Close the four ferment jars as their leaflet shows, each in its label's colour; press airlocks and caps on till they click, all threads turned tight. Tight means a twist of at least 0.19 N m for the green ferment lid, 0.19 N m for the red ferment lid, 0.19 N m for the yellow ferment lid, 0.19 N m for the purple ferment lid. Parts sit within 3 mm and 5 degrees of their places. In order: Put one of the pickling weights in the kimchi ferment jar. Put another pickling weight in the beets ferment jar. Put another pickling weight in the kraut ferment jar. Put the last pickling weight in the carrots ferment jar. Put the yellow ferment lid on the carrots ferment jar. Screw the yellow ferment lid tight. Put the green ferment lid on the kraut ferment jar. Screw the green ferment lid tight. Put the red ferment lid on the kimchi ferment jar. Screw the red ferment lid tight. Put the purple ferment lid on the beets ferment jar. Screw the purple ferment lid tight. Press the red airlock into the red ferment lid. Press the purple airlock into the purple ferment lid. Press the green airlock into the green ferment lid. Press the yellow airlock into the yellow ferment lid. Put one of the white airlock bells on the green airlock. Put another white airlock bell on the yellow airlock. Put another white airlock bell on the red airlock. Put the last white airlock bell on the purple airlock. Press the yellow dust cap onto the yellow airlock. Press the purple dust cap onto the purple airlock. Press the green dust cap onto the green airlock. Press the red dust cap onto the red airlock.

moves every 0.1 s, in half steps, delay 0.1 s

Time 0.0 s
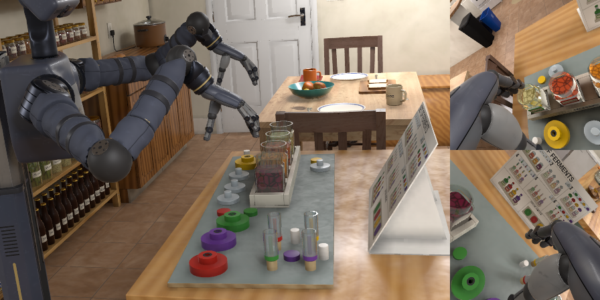C516 R501599635500600500599500512096t515488623i521606624m504606625r487607622l472604602e437594576 L506589751500600500401500488096t515512623i521394624m504394625r487393622l472396602e436578804

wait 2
Li501500500r500511501l500502501
Li502500500m501500500r500542494l502524507
Li502500500m502500500r502563467l506554496
Lr503550448l507561468
Ll505538455
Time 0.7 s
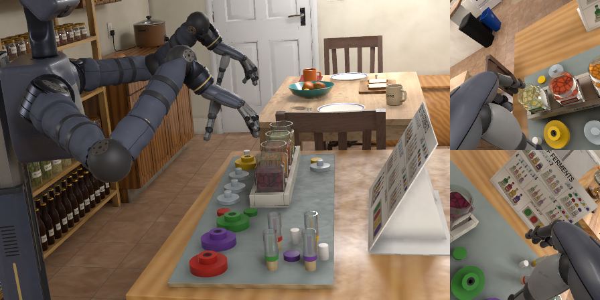C516 R501599635500600500599500512096t515488623i521606624m504606625r487607622l472604602e437594576 L506589751500600500401500488096t515512623i523395624m505394625r488450602l476438605e436578804

Ll501511465
Ll500500486
Lr500499495l500499494
hold
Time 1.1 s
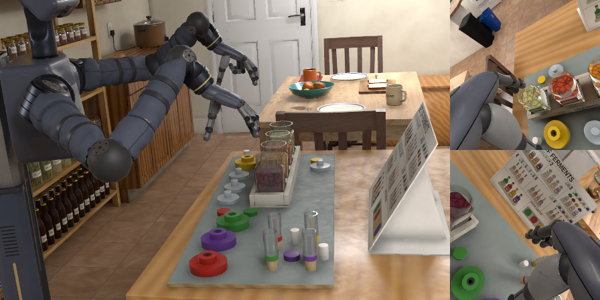C516 R501599635500600500599500512096t515488623i521606624m504606625r487607622l472604602e437594576 L506589751500600500401500488096t515512623i523394624m506394625r490461570l478462563e436578804

Ri501500500r500489501l500498501 Lr500500498
Ri502500500m501500500r500458494l502476507 Lr500500499
Ri502500500m502500500r502437467l506446496
Rm502500500r503450448l507439468
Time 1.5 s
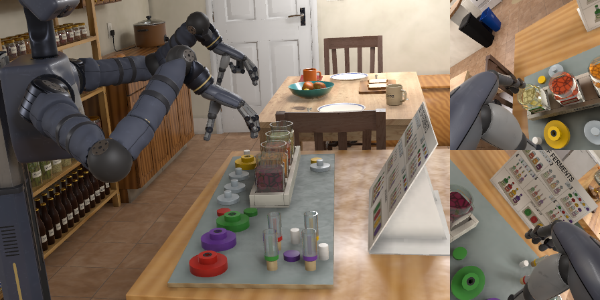C516 R501599635500600500599500512096t515488623i523605624m505606625r487576620l473588608e437594576 L506589751500600500401500488096t515512623i523394624m506394625r490460567l479462560e436578804

Rl505462455
Rl501489465
Rl500500486
Rr500500498l501500496
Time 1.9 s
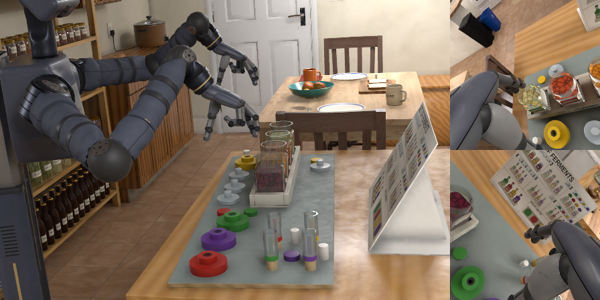C516 R501599635500600500599500512096t515488623i523606624m506606625r490539571l478538564e437594576 L506589751500600500401500488096t515512623i523394624m506394625r490460566l479462560e436578804

Rr500501496l501501497 B501500503
Rl500501497 B502500510
Rl500501498 B504500520
Rr500500499 L500500503 B506500530
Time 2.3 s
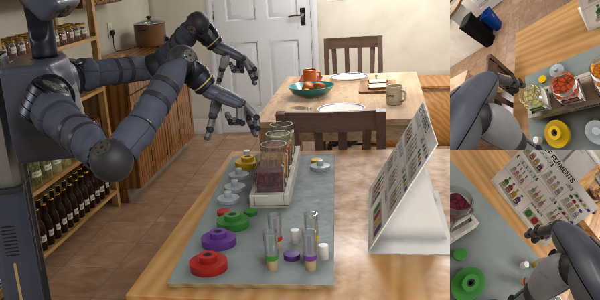C516 R503599637500600500599500514096t515488623i523606624m506606625r490540567l479539560e441594578 L505589754500600500401500486096t515512623i523394624m506394625r490460566l479462560e434578806

R501500504 B509500539
R501500504 L501502504 B511500548
L501502504 B512501555
B513501562
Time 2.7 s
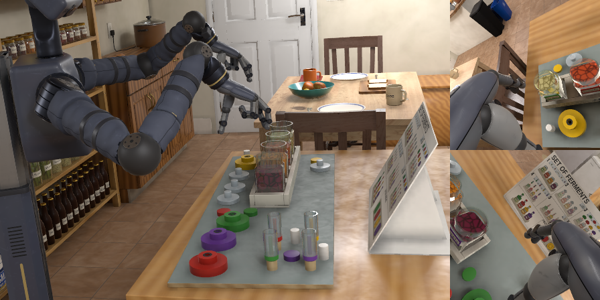C516 R513599656500600500596500527096t515488623i523606624m506606625r490540567l479539560e461594591 L501589772500600500404500474096t515512623i523394624m506394625r490460566l479462560e422578816

R500498503 B515501568
B516501573
R500500503 L498500501 B517501577
B517501579
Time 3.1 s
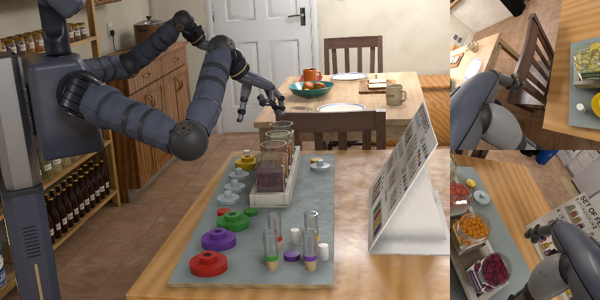C516 R523599690500600500589500546096t515488623i523606624m506606625r490540567l479539560e487594617 L487589801500600500411500454096t515512623i523394624m506394625r490460566l479462560e400578827

B518501581
B518502581
B517502580
B517501577
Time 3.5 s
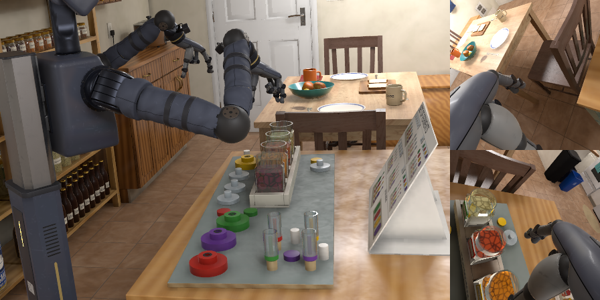C516 R526599731500600500575500566096t515488623i523606624m506606625r490540567l479539560e509594651 L464589830500600500425500434096t515512623i523394624m506394625r490460566l479462560e374578834

B516501573
B515501569
B514501564
B513501557
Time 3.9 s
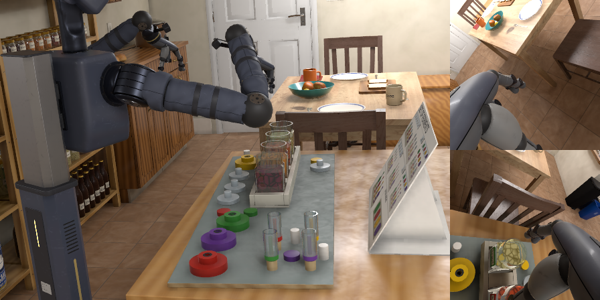C516 R521599767500600500559500581096t515488623i523606624m506606625r490540567l479539560e521594684 L439589850500600500441500419096t515512623i523394624m506394625r490460566l479462560e350578835

B511501549
R500500497 L502498499 B509501540
B507501531
B504501522
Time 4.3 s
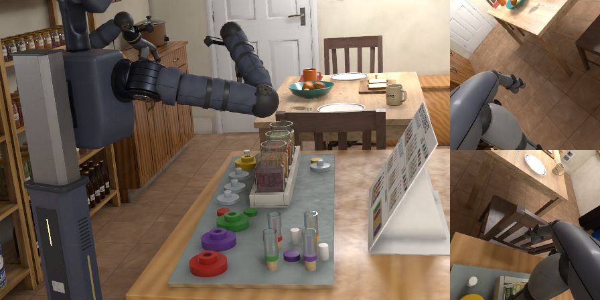C516 R513599789500600500547500588096t515488623i523606624m506606625r490540567l479539560e525594705 L421589860500600500453500412096t515512623i523394624m506394625r490460566l479462560e337578833

R502500496 L503500498 B502501512
B501501502
B500501493
R502500499 B500501485
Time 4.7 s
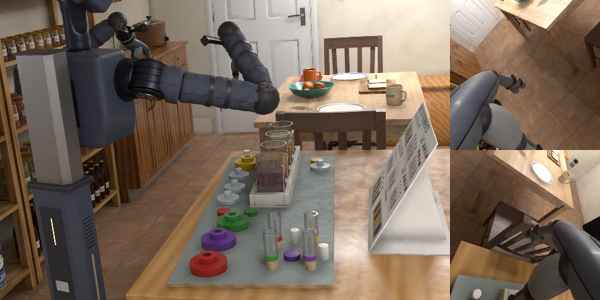C516 R511599793500600500544500590096t515488623i523606624m506606625r490540567l479539560e525594707 L417589862500600500455500410096t515512623i523394624m506394625r490460566l479462560e335578832

B500501476
R502500499 L502500499 B500501468
L503498498 B500501461
L503498498 B500501454
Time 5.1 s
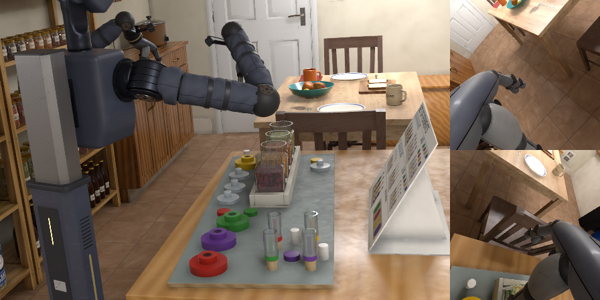C516 R518599783500600500551500586096t515488623i523606624m506606625r490540567l479539560e525594694 L429589859500600500449500414096t515512623i523394624m506394625r490460566l479462560e347578837

R500498497 B500501447
L502500499 B500501441
R500500497 B500501436
B500501430
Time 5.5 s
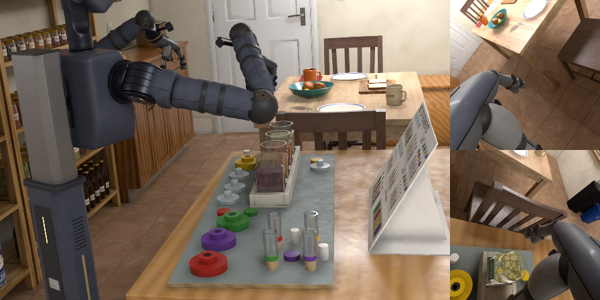C516 R528599760500600500565500576096t515488623i523606624m506606625r490540567l479539560e520594670 L453589850500600500435500424096t515512623i523394624m506394625r490460566l479462560e370578842

B501501426
B501501423
B500501420
B500501418
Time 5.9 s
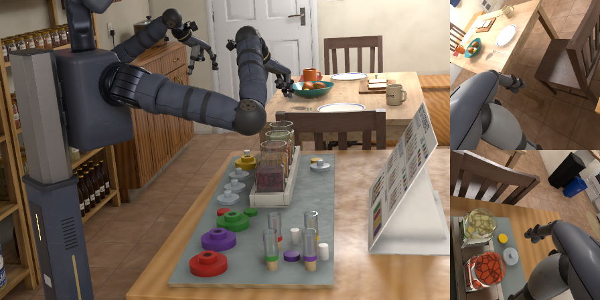C516 R536600727500600500580500560096t515488623i523606624m506606625r490540567l479539560e507594641 L483589831500600500420500440096t515512623i523394624m506394625r490460566l479462560e401578842

B501501417
R499498498 L499498498 B501501417
B501501417
B501501419
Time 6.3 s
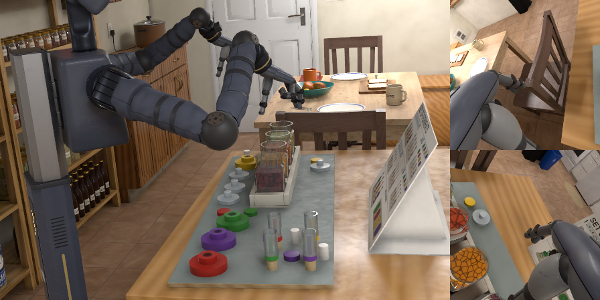C516 R535599690500600500592500538096t515488623i523606624m506606625r490540567l479539560e486594613 L510589803500600500407500462096t515512623i523394624m506394625r490460566l479462560e433578835

B501501421
B501501423
B501501427
B501501432
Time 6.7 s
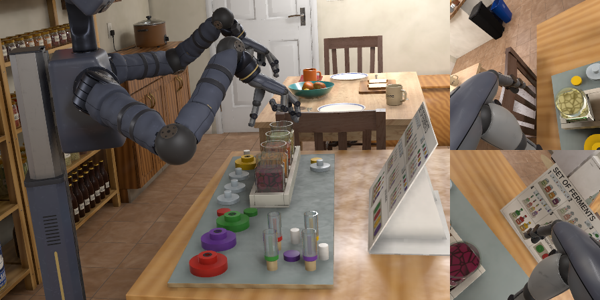C516 R527599655500600500599500515096t515488623i523606624m506606625r490540567l479539560e461594593 L529589772500600500401500485096t515512623i523394624m506394625r490460566l479462560e461578821

B501501438
B501501444
B501501450
R501500502 L500500503 B501501457
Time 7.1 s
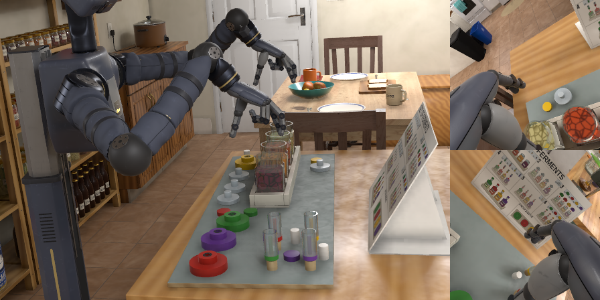C516 R514599631500600500600500497096t515488623i523606624m506606625r490540567l479539560e440594582 L538589745500600500400500503096t515512623i523394624m506394625r490460566l479462560e479578806

B501501464
B501501472
L500500503 B501501480
R501500504 B501501488
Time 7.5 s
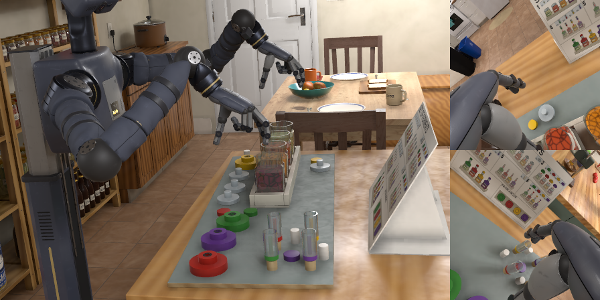C516 R506599618500600500599500487096t515488623i523606624m506606625r490540567l479539560e428594578 L541589730500600500401500513096t515512623i523394624m506394625r490460566l479462560e487578798

L498500504
hold
hold
L500500500
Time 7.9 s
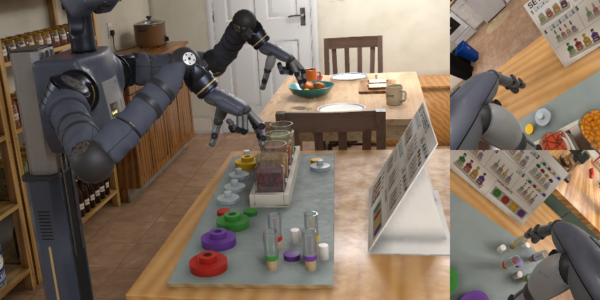C516 R505599617500600500599500486096t515488623i523606624m506606625r490540567l479539560e428594578 L541589728500600500401500515096t515512623i523394624m506394625r490460566l479462560e488578797

hold
hold
L490506503t500495501i501509501m500506500 B500500500
L477516506500502500500t500488501i501515501m500512500
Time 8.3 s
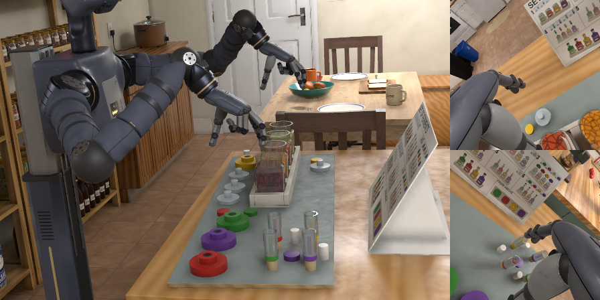C516 R505600617500600500599500486096t515488623i523606624m506606625r490540567l479539560e428594578 L540590728500600500401500515096t515511623i523397625m506395625r490460566l479462560e487579798

L456532512500510500500t500488501i500514500m500512500
L437546517500520500500t500487500i500511500m500512500
L422562521500530500500t500488500i500512500m500512500
L416572523500538500500t500487500i500513500m500512500
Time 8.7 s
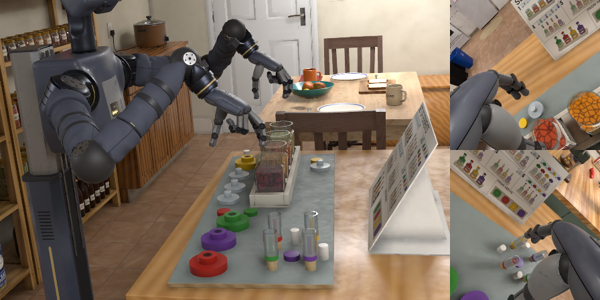C516 R505600617500600500599500486096t515488623i523606624m506606625r490540567l479539560e428594578 L528599731501600500404500528066t515494624i524415625m506412625r490460566l479462560e481585808

L419582523498542501500t500488500i500512500m500512500
L424588520500542503500t500489500i500505500m500512500
L434596517501542502500t500491500i500505500m500505500
L444602514500542500500t500498500m500505500e432516556
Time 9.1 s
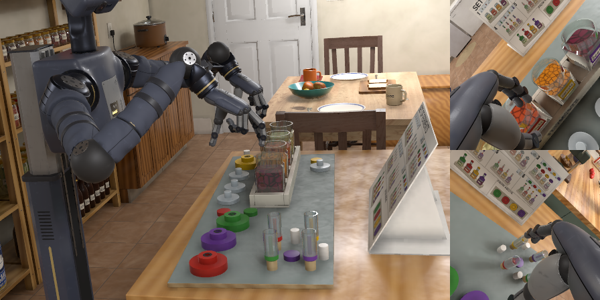C516 R505599617500600500599500486096t515488623i523606624m506606625r490540567l479539560e428594578 L511618735500600501417500556039t515481624i524426625m506426625r490460566l479462560e466593822

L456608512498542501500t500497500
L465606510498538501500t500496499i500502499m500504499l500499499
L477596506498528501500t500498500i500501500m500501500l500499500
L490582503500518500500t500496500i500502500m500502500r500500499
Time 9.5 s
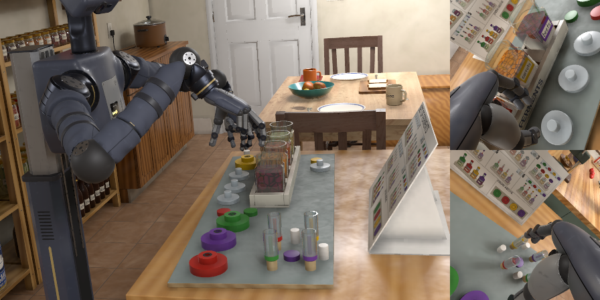C516 R505599617500600500599500486096t515488623i523606624m506606625r490540567l479539560e428594578 L503640737500600500436500577032t515477624i524430625m506429625r490460566l478461559e455597829

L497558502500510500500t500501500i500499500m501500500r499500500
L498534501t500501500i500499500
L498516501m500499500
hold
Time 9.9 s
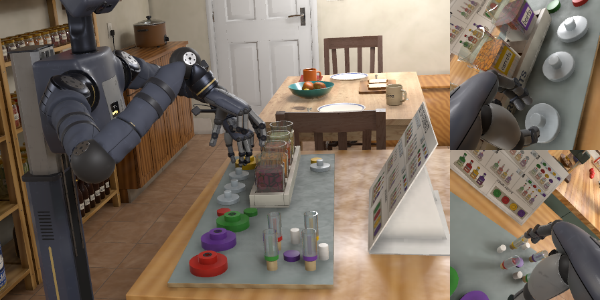C516 R505599617500600500599500486096t515488623i523606624m506606625r490540567l479539560e428594578 L503649738500600500439500580033t515477624i524429625m507429625r489460566l478461560e454599830

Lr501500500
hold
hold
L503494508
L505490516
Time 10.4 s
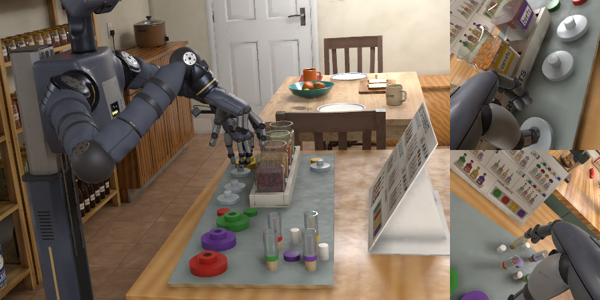C516 R505599617500600500599500486096t515488623i523606624m506606625r490540567l479539560e428594578 L503649738500600500439500579034t515478624i524429625m506429625r490460566l478461560e453599830

L508490529
L507492535
L506502526
L502512512
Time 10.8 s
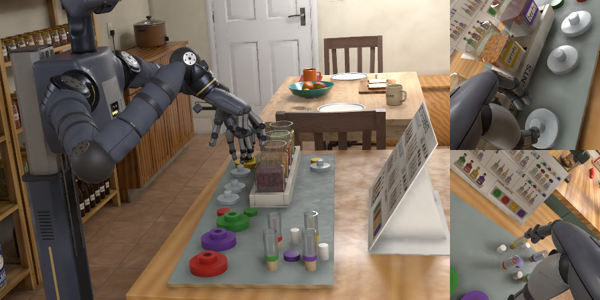C516 R505599617500600500599500486096t515488623i523606624m506606625r490540567l479539560e428594578 L504647744500600500439500579034t515478624i524429625m506429625r490460566l478461560e450595833

L500512503
hold
hold
hold
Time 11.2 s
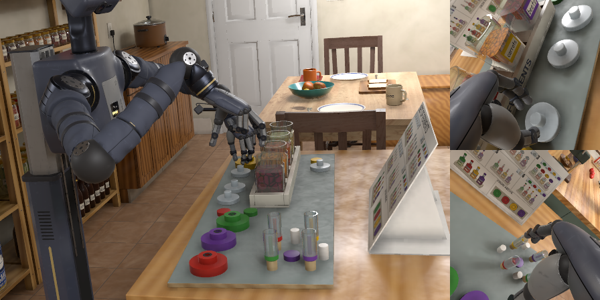C516 R505599617500600500599500486096t515488623i523606624m506606625r490540567l479539560e428594578 L504649745500600500439500579034t515478624i524429625m506429625r490460566l478461560e450595833

R493506511t500508501i500489501m500492500 L500516500t500495500i500504500m500505500
R486514524500498500500t500512501i500485501m500488500 L499530498
R475526546500492500500t500512501i501487500m500488500 L499528498i500504500m500505500
R463534565500484500500t500512500i501489500m500488500 L501514502502498499500t500496500i500504500m500505500
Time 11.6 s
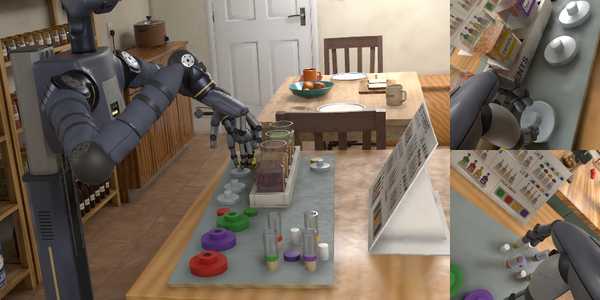C516 R502603622500600500599500488079t515499624i523591625m506595625r490540567l479539560e427596578 L504654744500600500439500579025t515473624i524433625m506434625r490460566l478461560e450597833

R453546583500474500500t500513500i500488500m500488500 Li500504500m500505500
R451552593500466500500t500512500i500488500m500488500 L500500500500500500500t500496500i500504500m500505500
R457556598501464502500t500512500i500488500m500488500 Lt500501500i500504500m500505500
R463558598501464502500t500511500i500495500m500488500 Li500504500m500505500
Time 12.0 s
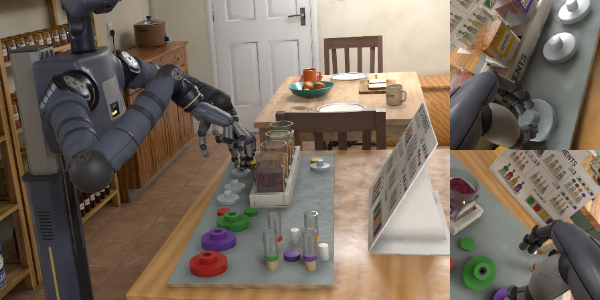C516 R492613642500600499599500511050t515514624i524576625m506580625r490540567l479539560e427602580 L504654745500600500439500579018t515471625i524438625m506439625r490460566l478461560e450598832

R473560601500462500500t500509500i500495500m500495500 Li500504500m501500500
R481560602500462500500t500502500m500495500 Li500505500m500499500
R497562602501464502500i500499500m500499500 Li500505500
R511564601503464500500t500504499i500497499m500496499r500500499 Lt500492499i499503499m499505499r500500499l501500499
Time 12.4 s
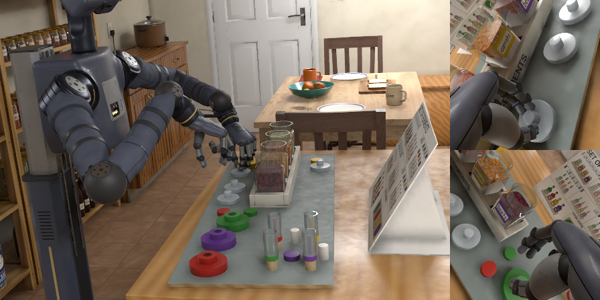C516 R488627663500600499593501538037t515520624i524572625m506572625r490540567l479539560e433612588 L504654744500600500439500579017t515473624i524442626m506439626r490460566l478461560e450598832

R525566595502464499500t500502500i500499500m500499500 Lt501487497i498504498m500508497r500500497l501500497
R531570588500466500500t500504500i500498500m500498500 L498498501t501489497i499503498m500506498
R528570567500476500500t500499500i500501500m500501500 L500484500t501488497i499505498r500500497l501500497
R520566548502486499500t500499500i500501500 L502464499t501487496i499506497m500506497r500500497l500500498
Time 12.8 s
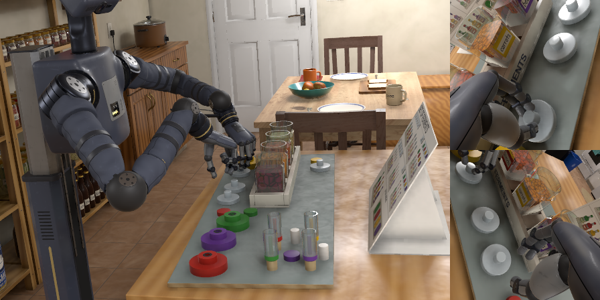C516 R493641682499600499581501559032t515523624i524570625m506571625r490540566l479539559e440621600 L504653745500600500439500579014t515471624i524441625m506441625r491460563l479460557e450597833

R511550524502494499500t500499500 L504430499t501486496i499507498m500507497l500500498
R503534508502498499500 L508400497t501485495m499508496r500500497l500500498
R502516499 L518380496t501483495i498508497m499509496l500499498
L532376495t501481494i498509496m499510495r499500497l500499498e536470487
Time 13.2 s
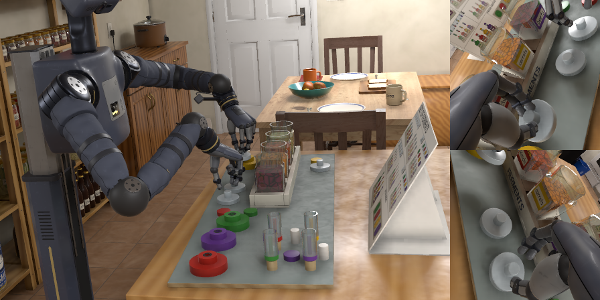C516 R494649686500600500579500561034t515522624i524571625m506572625r490540566l479539559e439625603 L507634744500600500439500579013t515470624i524441625m506442625r491460560l479460554e452592833

L555382492t501481494i498510496l500499498e553478471
L577396490r500499498l500499498e565484459
L593422488i498509497
L600450487
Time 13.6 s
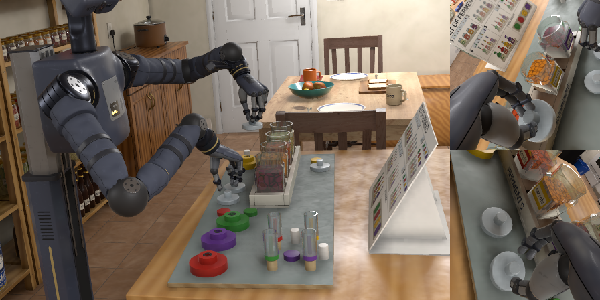C516 R494650686500600500579500561034t515522624i524571625m506572625r490540566l479539559e439625603 L522612743500600500439500579013t515470624i524442625m506442625r490459557l478459552e465588825

L584492490r499499499
L561526493
L530540496
L510534500r500498499
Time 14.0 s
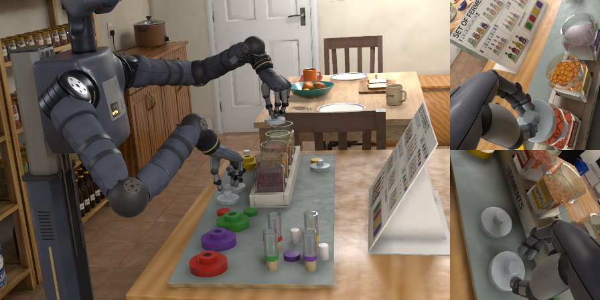C516 R495649686500600500579500561034t515522624i524571625m506572625r490540566l479539559e439625602 L536614741499600500439500579013t515470624i523442625m506442625r490458556l478459551e472590818

L500518500
L500506500
hold
hold
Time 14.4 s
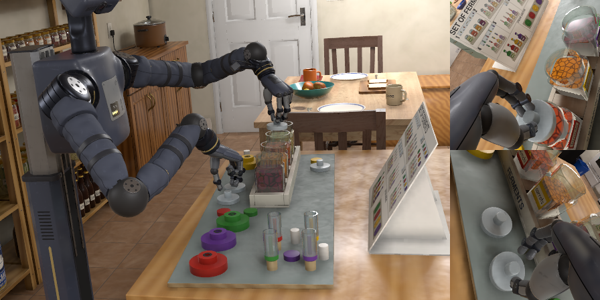C516 R494649686500600500579500561034t515522624i524571625m506572625r490540566l479539559e439625602 L536617741500600500439500579013t515470624i523442625m506442625r490457556l478459551e472591818

L500510500
L499524498503500500500
L499540498
L499548498
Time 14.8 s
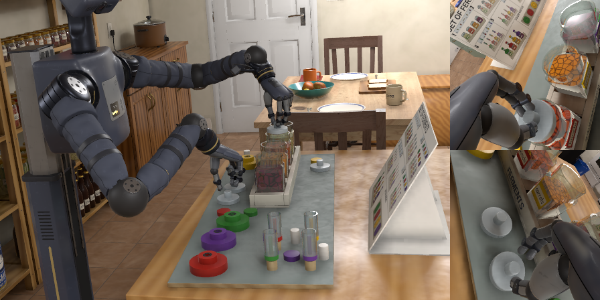C516 R494649686500600500579500561034t515522624i524571625m506572625r490540566l479539559e439625602 L536622741500600501439499579013t515470624i523442625m506442625r490457556l478459551e471593818

L498546501
L498534501
L498518501
L500504500
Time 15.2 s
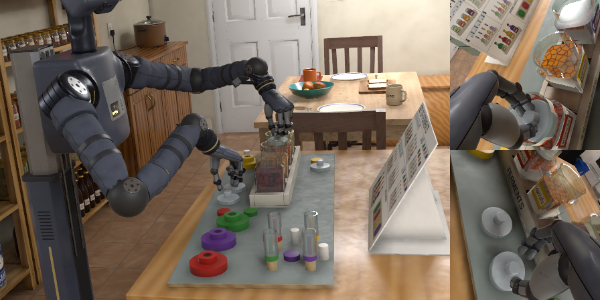C516 R494649686500600500579500561034t515522624i524571625m506572625r490540566l479539559e439625602 L536630741500600501439499579013t515470624i523442625m506442625r490457556l478459551e470596818

hold
hold
R500516500t500505500i500496500m500496500 L500496500t501490498i499504499m500505498
R500530503 L500490500t500499500i500500501m500501500
R498526501i500496500m500496500 L499480498t500501500i500499500m500499500
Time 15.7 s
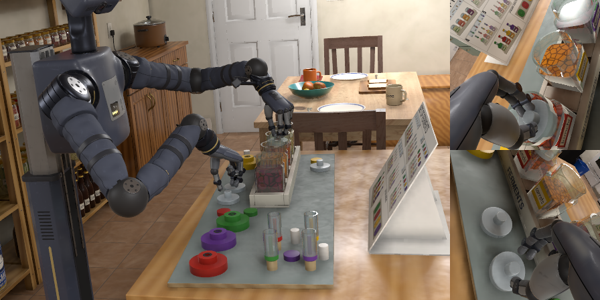C516 R494652686500600500579500561030t515525624i524569625m506570625r490540566l479539559e438626603 L536629741500600501439499579014t515471624i523441625m506442625r490457556l478459551e470596818

R500514500t500504500i500496500m500496500 L502468499t500502500i500498500m500497500
Ri500496500m500496500 L511450501t500503499i500496499m500496499
Rt500504500i500496500m500496500 L525444503500498500500t500507500i500490500m500490500r500501502l500501502
R500500500t500504500i500495500m500496500 L552466505500494500500t500505500i500490500m500490500r500504503l500501504e525480477
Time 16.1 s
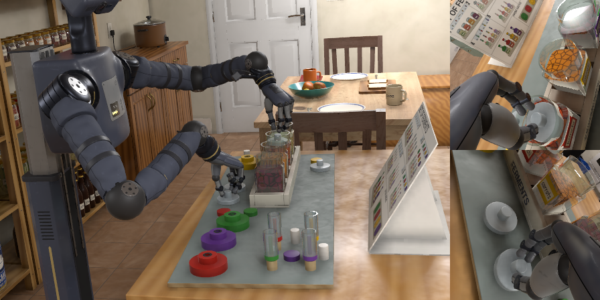C516 R494655686500600500579500561020t515529624i524564625m506565625r490540566l479539559e437626603 L538621741500600501439499579021t515474624i524438625m506438625r490457556l478459551e473593816

Rt500499500i500495500m500496500 L577498507498492501500r500501505l500501503
Ri500495500m500496500 L594532509498492501500r500501503l501502503
Ri499500500m500495500 L600558510499492498500r500499505l501502503
Rt500505499i499498499m500499499 L589582509500490497500l501501503
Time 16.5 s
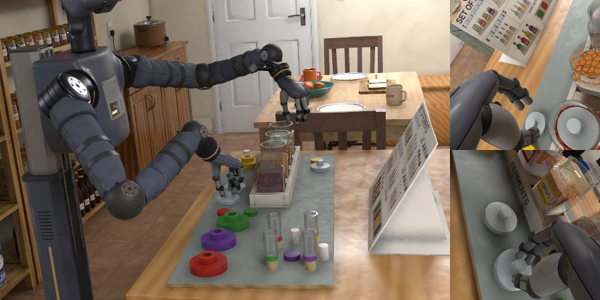C516 R495654686500600500579500561017t515528624i524560626m506560625r490540566l479539559e437626603 L555623743499600500434499576034t515478624i524429625m506429625r490459561l478461556e480593807

Rt501514497i499494498m500497498r500501498l500501498 L569596507502490499500r500499503
Rt501517495i499492497m500496497r500500497l500500497 L545596505500492497500r500500502l500500502
R500496500m500495498r500500497l501500497 L525586503500494497500
R500484500i498491498m500494498r500500497l501500498 L510564503l500500501
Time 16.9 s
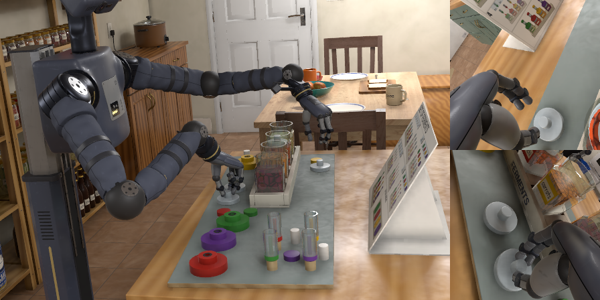C516 R494655686500600500579500561014t515531624i524560625m506560625r490540564l479539557e437626603 L568642744499600500430500571034t515478624i524429625m506429625r490459565l479461559e482600798

R500464500r500500497l501501498 L501540502r500501501
R503430500t502513496i498491497m500493497r500500497l500500498 L500518500
R507400499t502515496r500500497l500500498
R519380498t502517495i498490496m499492496l500500498
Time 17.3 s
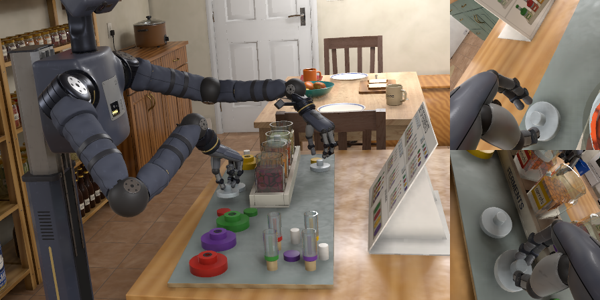C516 R495644686500600500579500561013t515531624i524560626m506560625r491540560l479540554e443622603 L569649745500600500429500571034t515478624i524429625m506429625r490460566l478461559e482602797

R533376497t502519494i498489496m499491496r500501497l500501498e568436512
R555382495t503520493l500501498
R574396490r499501498
R591420486r499501499l500501499
